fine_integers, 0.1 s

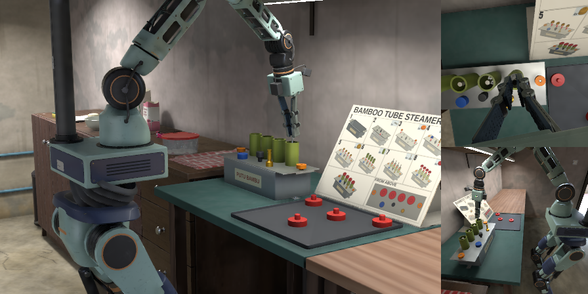R 608 31 983, 22 3 -97, 15 -99 0, 11. Base. Camera -650 -1540 1283, 53 83 -17, 84 -54 -1
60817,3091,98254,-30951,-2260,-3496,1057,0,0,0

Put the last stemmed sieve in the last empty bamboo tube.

60817,3091,97654,-30960,-2247,-3491,781,-9,13,0
